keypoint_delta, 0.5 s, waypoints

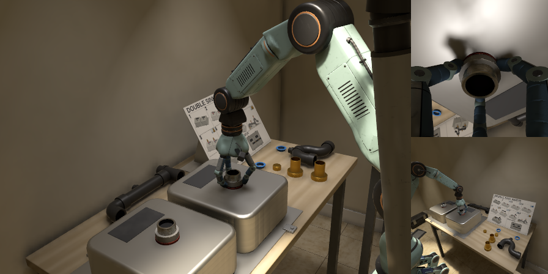R 54 580 1045, 0 100 1, -96 0 30, 50, tips 0 -33 146, 30 17 146, -26 16 145. Base. Camera 725, -2 39 92, 100 5 0

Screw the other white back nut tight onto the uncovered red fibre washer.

R502502500438500466562500534t500531486i462480478m535478477 B500499501
